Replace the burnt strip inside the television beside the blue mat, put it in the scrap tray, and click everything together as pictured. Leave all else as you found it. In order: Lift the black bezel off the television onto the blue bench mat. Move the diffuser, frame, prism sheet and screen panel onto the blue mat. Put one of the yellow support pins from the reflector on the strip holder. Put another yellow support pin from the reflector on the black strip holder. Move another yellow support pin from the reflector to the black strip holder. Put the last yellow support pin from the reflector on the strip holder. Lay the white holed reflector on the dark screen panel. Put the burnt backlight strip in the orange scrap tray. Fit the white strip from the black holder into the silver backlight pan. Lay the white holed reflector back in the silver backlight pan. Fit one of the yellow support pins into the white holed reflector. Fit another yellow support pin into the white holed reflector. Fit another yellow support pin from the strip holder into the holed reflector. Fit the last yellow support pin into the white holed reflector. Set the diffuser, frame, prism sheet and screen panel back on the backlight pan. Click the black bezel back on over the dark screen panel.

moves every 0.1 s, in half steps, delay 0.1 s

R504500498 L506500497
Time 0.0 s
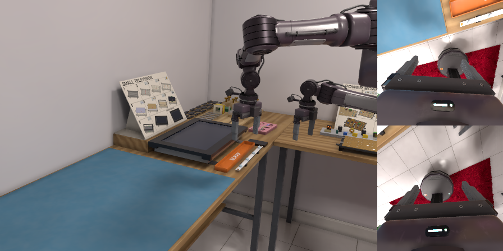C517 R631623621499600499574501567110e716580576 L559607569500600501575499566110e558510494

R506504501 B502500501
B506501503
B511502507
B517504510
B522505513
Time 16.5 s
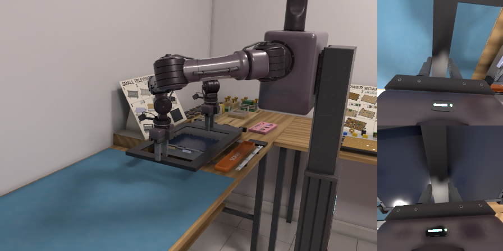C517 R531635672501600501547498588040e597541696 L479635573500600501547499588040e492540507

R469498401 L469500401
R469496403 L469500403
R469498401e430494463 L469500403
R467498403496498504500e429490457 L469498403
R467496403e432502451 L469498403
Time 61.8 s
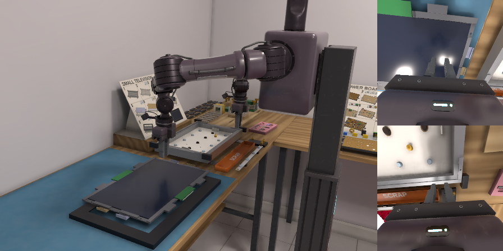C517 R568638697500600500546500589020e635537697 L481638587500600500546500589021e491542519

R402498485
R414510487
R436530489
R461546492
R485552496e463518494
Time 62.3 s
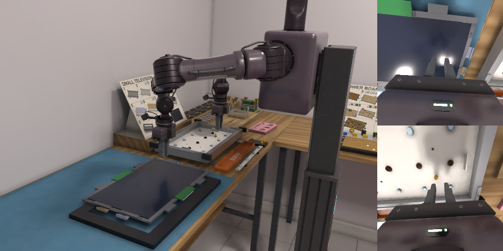C517 R544641694500600500546500589020e612542698 L481638587500600500546500589021e491542519

R500542498
R502522500
R502508498
hold
hold
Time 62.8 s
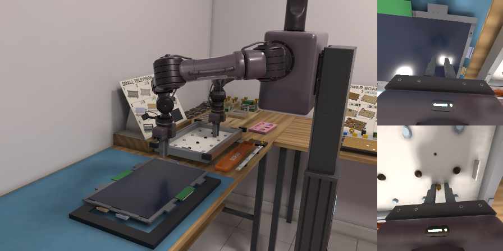C517 R542651694500600500546500589020e607545697 L482638587500600500546500589021e491542519

hold
R502498498500500500479
hold
hold
hold
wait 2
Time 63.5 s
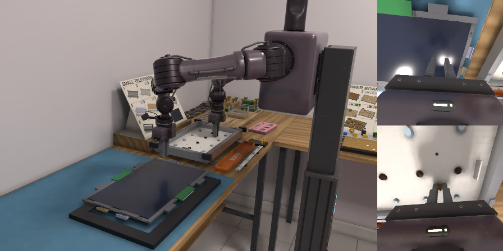C517 R542650693500600499546501589011e607545697 L482638587500600500546500589021e491542519

R502492502
R502482502
R506462501
R512442501
R528444497
R550458497
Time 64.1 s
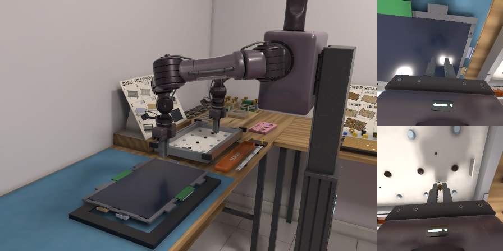C517 R543644693500600500546500589011e610543698 L482638587500600500546500589021e491542519

R574476496
R590490496
R598496495
R598498495
R598500493
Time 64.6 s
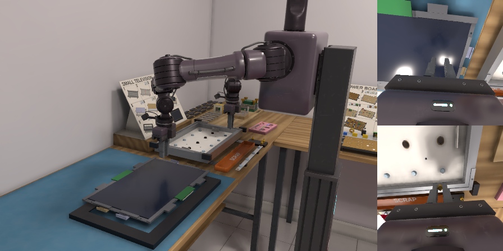C517 R563638693500600500546500589011e631539698 L482638587500600500546500589021e491542519

R596500494
R584512495
R562532497
R538546498
R518550498
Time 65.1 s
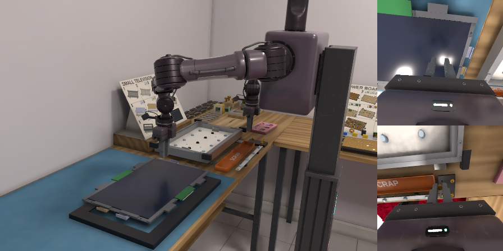C517 R586641692500600500546500589011e650534692 L482638587500600500546500589021e491542519

R504540498
R500522498
R500508496
hold
hold
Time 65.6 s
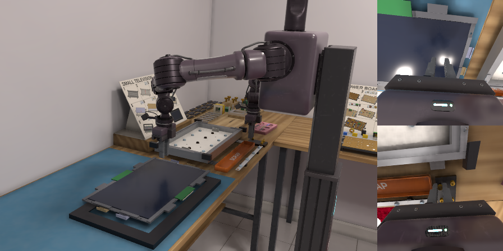C517 R588650692500600500546500589011e648536693 L482638587500600500546500589021e491542519

hold
hold
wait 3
R502506498
R502516500
R500516500
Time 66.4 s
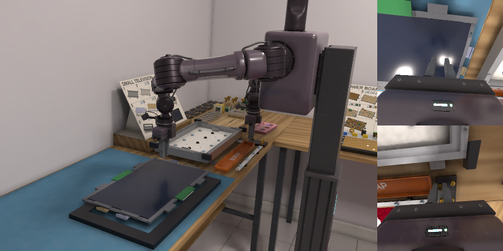C517 R588651692500600500546500589011e648536693 L482638587500600500546500589021e491542519

R500512498
R500510498
R500508498
R500504498
hold
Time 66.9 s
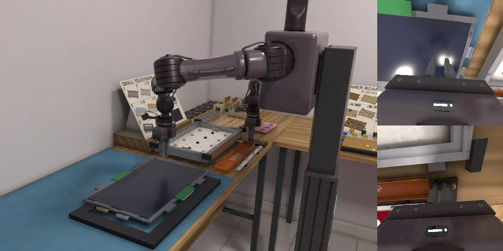C517 R588655692500600500546500589011e646537694 L482638587500600500546500589021e491542519

hold
R500498498502500500510
R500498498502500500509
hold
hold
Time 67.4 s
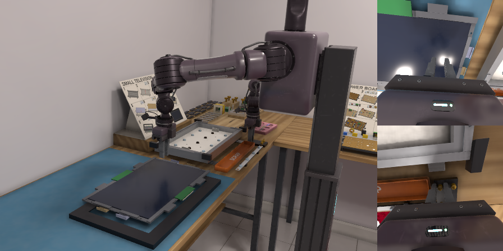C517 R588655692500600500546499589021e645538694 L482638587500600500546500589021e491542519

R502494496
R502470496
R500442498 L502498500
R494428503 L507498507
R483430508 L512498519
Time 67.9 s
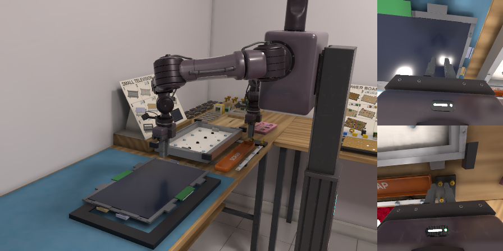C517 R588647693500600501546500589020e648536693 L482638588500600500546500589021e491542519

R462450518 L518500540
R443472528 L527500563
R431488536e434512525 L533500579e505504580
R426496538 L538500586e511504585
R422496541 L540498588e518506589
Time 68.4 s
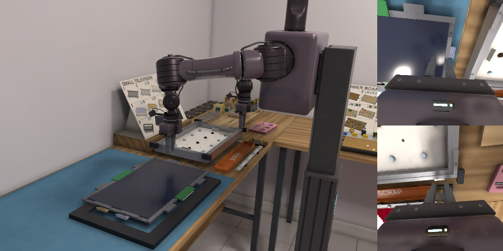C517 R574638700500600500546500589020e642536695 L488638604500600500546500589021e491543532

R424498538 L542498586e524508590
R422496537 L540498586e532508589
R423498536 L540498586e538506590
R423500536 L539500584e546506590
R429504534 L535504579e551508583
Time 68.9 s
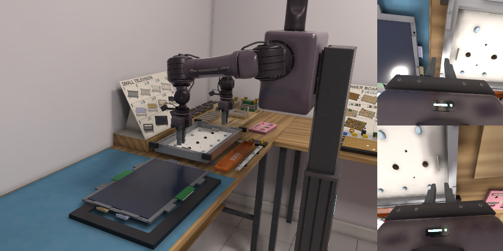C517 R553638711501600500546500589020e621539699 L499638628500600499546501589021e498545556

R452512523 L526514554e543510562
R479524510 L515524525
R494520501 L505520506
R500512496 L502512496
hold
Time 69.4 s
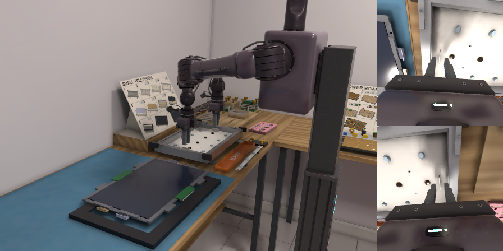C517 R543643716501600500546500589020e608542698 L503643639500600500546501589021e507548570

hold
L502500498
hold
hold
hold
L499498494
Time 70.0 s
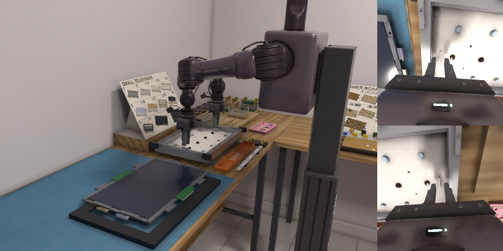C517 R543643716500600500546500589020e608542698 L503643639500600500546500589021e507548569

R504496496
hold
R502498498
hold
hold
R502518496 L502516496
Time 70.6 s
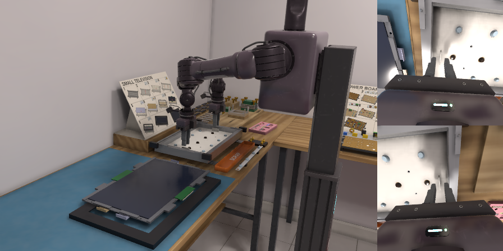C517 R543643716500600500546500589020e608542698 L503643639500600500546500589021e507548569

R502534496 L502532496
R502530498 L502530496
R500516498 L500516498
hold
hold
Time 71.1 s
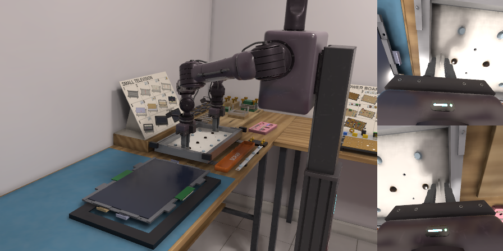C517 R543650716501600500546500589020e607545697 L503649639500600500546500589021e509551570

hold
hold
R500498498500500500479 L502498496500502498479
hold
L502498496500500500500
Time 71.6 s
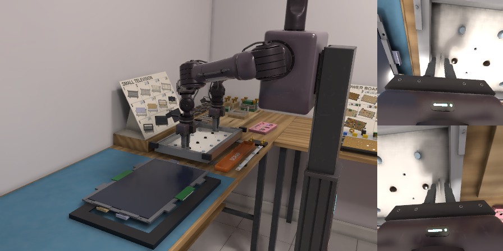C517 R543649716500600500546500589020e607545697 L503649639500600500547500588021e509551570

hold
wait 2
L500500496
hold
hold
R502484498 L501486494
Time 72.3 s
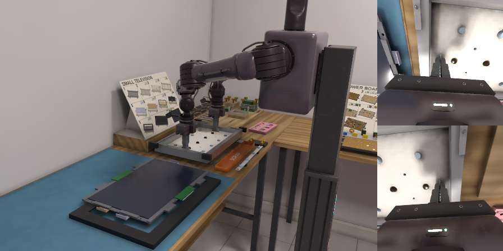C517 R543649716500600500546500589002e606545697 L503649639500600500546500589002e509551571

R502468498 L499470494
R501446494 L499448490
R498434486 L496436482
R488444461 L486446459
R477464436e486488500 L475466432500500500500e459480442
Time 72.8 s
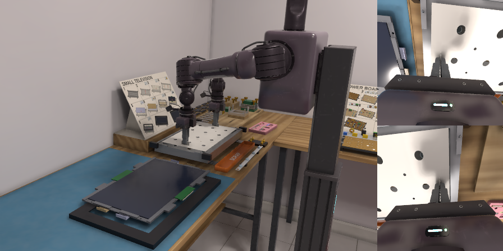C517 R543640715500600500546500589002e609541698 L503640638500600500546500589002e505547567

R467482417500500500500e472496497 L464484413e456484424
R462492408e463504494 L459494404e461490418
R463498403e457510491 L461498400e467492415
R465498403e453510489 L461498402
R465500403e446510486 L463500401
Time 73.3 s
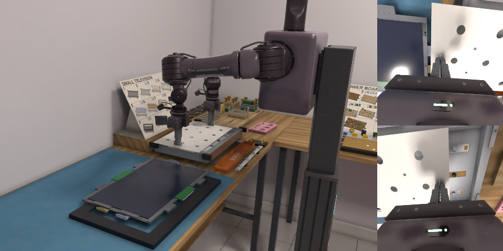C517 R534635693500600500546500589002e603541697 L494635616500600501546499589002e494543545

R465498403 L463500401
R463498403 L461500400
R461498402e429496474 L461498400
R463498403e428492470 L461500400
R464498405e432502465 L461500402
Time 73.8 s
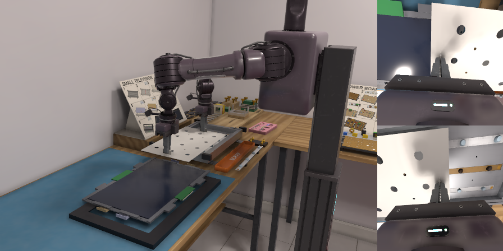C517 R523635667500600500546500589002e588542693 L483635590500600501546499589002e490541521

R466500405 L461500402
R466498405 L463498403
R464498405e430500447 L463498403
R464498405e429488441 L461498404
R464498405e433496435 L461498404
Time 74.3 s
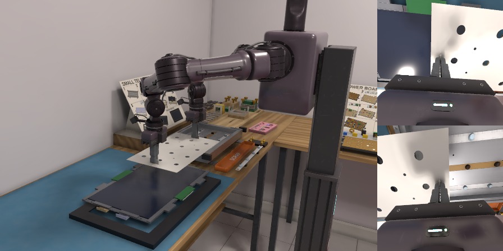C517 R513635641500600500546500589002e570543681 L473635564500600501546499589002e495539499

R464498405e440506432 L461500404
R466500407e446508429 L463500403
R466498407e447506421 L464498405
R466498407 L464498405
R466500407 L462498406
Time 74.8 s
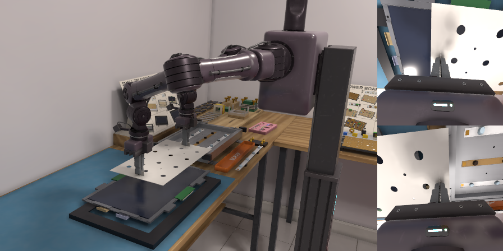C517 R502635615501600500546500589002e554544662 L462635538500600501547499589002e503537483

R466506413 L466504411
R472514425 L471514423
R482538450 L480538446
R491558475 L489556473e486512520
R499554494 L497552490
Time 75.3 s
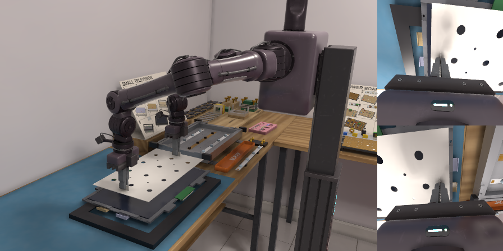C517 R493639594501600500546500589002e546547640 L453640517500600501547499589002e507537477

R502536502 L500534500
R504522504 L504522500
R506516501 L504514500
R504508502
L502500500
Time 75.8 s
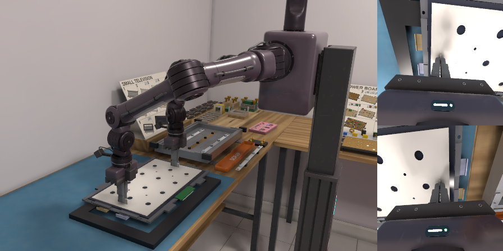C517 R493649592501600500546500589002e546553636 L453650515500600501546499589002e505540480

hold
hold
L502498502500500500500
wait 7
R504498504500500502527 L502498500500500500527
hold
hold
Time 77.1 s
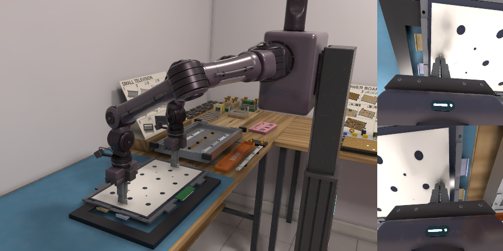C517 R493650592500600499546500589002e546553636 L453650515500600501547499588002e505540480

hold
hold
L504496504
R504492502 L504490504
R504466504 L502466504
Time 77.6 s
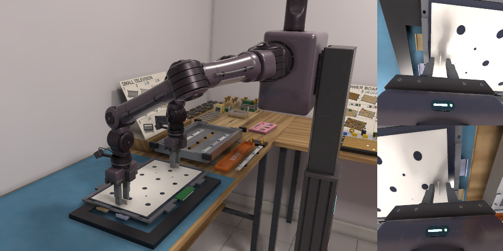C517 R493650593500600500546500589029e546553636 L453650515500600501546499589029e505540480

R507442511 L502444502
R516442533 L502444502
R526458557 L504456502
R533478581 L502476502
R537492597e531486581 L502492502
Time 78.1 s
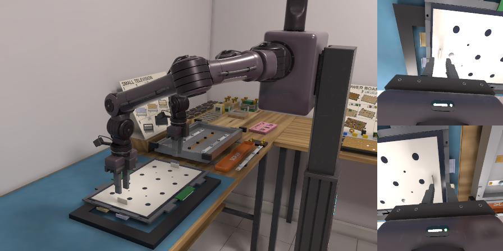C517 R496639599499600500546500589029e548548648 L453639515500600501546499589029e507536476

R539500600
R541500598
R541498598
R541498598
R541500600
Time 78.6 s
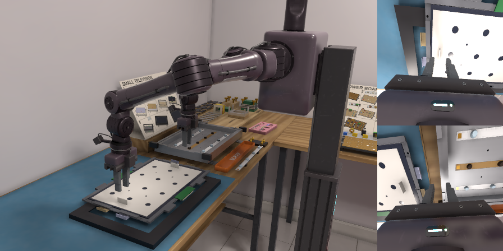C517 R505638626499600500546501589029e560545671 L453638515500600501546499589029e508536476

R541500600e552486553 L502498500
R541498598
R539498598
R539500600
R541500600
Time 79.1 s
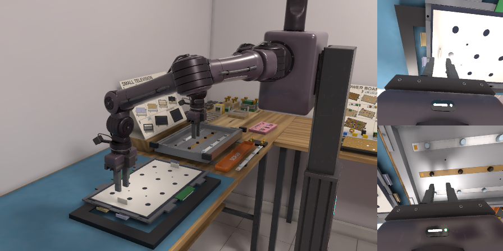C517 R516638653500600500546501589029e577542687 L452638515500600501546499589029e507536476

R541498600e551484529
R539500598
R536504593 L502502500
R533514581 L502510500
R524528552 L502520500
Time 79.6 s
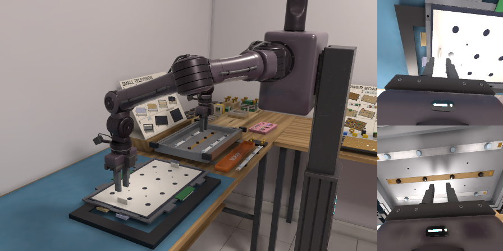C517 R526638680500600500546501589029e593539695 L452638515500600501546499589029e507537476

R513536525 L502526502
R505528508 L502522500
R502514500 L502512500
R502504498
hold
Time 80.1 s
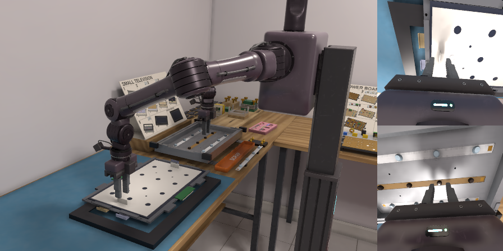C517 R529645688500600500546500589029e595542695 L452644515500600501547499589029e506538478

hold
hold
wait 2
R502500502 L502498502
R502500504 L504498504
hold
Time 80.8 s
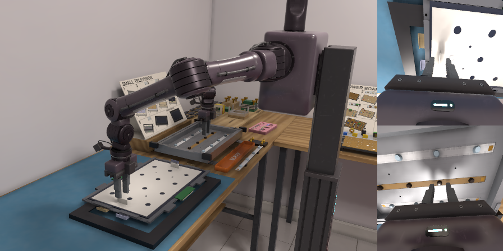C517 R529645688500600500546500589029e595542695 L452644515500600501546499589029e506538478

hold
L502498500
hold
R502508500
R502524498
R502530498
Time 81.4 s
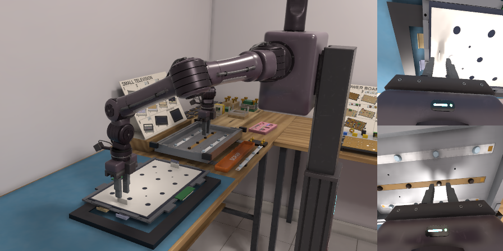C517 R529646688500600500546500589029e595543695 L453644516500600501546499589029e506538478

R502520498
R502508498
hold
hold
hold
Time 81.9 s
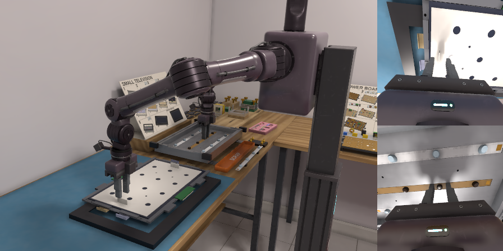C517 R529651687500600500546500589029e593545694 L453644516500600501546499589029e506538478

R502500502500500500471
hold
hold
hold
hold
hold
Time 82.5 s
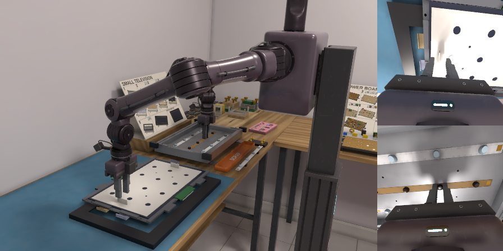C517 R528651687500600500546500589013e593545694 L453644516500600501546499589029e506538478

R504486502
R504464502e502480504
R508446495e505474506
R517438486e515470508
R537448470e529478511
